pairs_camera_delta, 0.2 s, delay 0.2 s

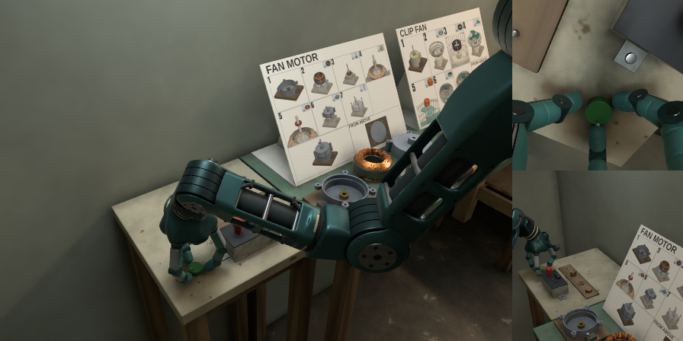R -116 180 773, 1 82 57, 57 47 -67, 34, tips 0 -26 152, 22 13 152, -22 13 152. Base. Camera 606, -1 -82 -57

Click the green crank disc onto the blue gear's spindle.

position x=+0 y=+0 z=+0 grip=-24 thumb thumb_x=+0 thumb_y=+9 thumb_z=+0 index index_x=-7 index_y=-4 index_z=+0 middle middle_x=+7 middle_y=-3 middle_z=+0 | base forward=+0 left=+0 turn_left=+0.0
